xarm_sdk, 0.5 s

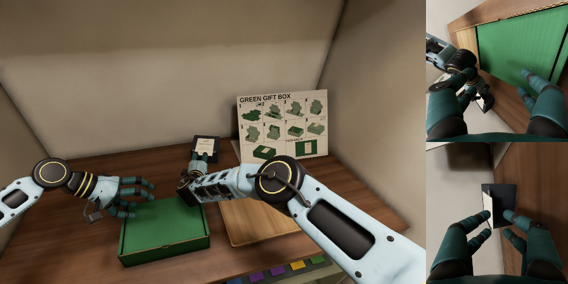R 713 -100 897, 90 -29 -33, -31 10 -95, 19, tips 18 -18 131, 19 18 131, -19 18 131, -19 -18 131. L 515 105 965, 3 -72 -69, 3 69 -72, 74, tips 19 45 131, 19 -45 131, -19 -45 131, -19 45 131. Base. Head -13 38. Camera 139 -18 1443, 77 -17 -61, -22 -98 0
right.set_servo_cartesian([712.8, -100.1, 897.2, -109.1, -0.1, -108.0])
right.set_gripper_position(148)
right.move_thumb(18.3, -17.8, 131.3)
right.move_index(18.6, 17.9, 131.0)
right.move_middle(-18.6, 17.9, 130.8)
right.move_ring(-18.6, -18.1, 130.9)
left.set_servo_cartesian([515.3, 105.5, 965.1, -133.9, 2.4, -179.9])
left.set_gripper_position(565)
left.move_thumb(18.6, 45.3, 130.5)
left.move_index(18.6, -45.1, 131.0)
left.move_middle(-18.6, -45.1, 131.1)
left.move_ring(-18.6, 45.5, 131.3)
base.move(0.0, 0.0, 0.0)
head.move(-12.6, 37.7)

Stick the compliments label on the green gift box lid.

right.set_servo_cartesian([749.0, -113.3, 896.2, -108.8, -0.1, -107.6])
right.set_gripper_position(1)
right.move_thumb(18.2, -6.2, 131.4)
right.move_index(18.6, 8.8, 131.0)
right.move_middle(-18.6, 10.6, 130.8)
right.move_ring(-18.6, -9.0, 130.9)
left.set_servo_cartesian([515.3, 104.6, 964.6, -133.9, 2.4, -179.9])
left.set_gripper_position(426)
left.move_thumb(18.6, 34.8, 131.3)
left.move_index(18.6, -36.2, 131.0)
left.move_middle(-18.6, -36.1, 131.1)
left.move_ring(-18.6, 36.5, 131.3)
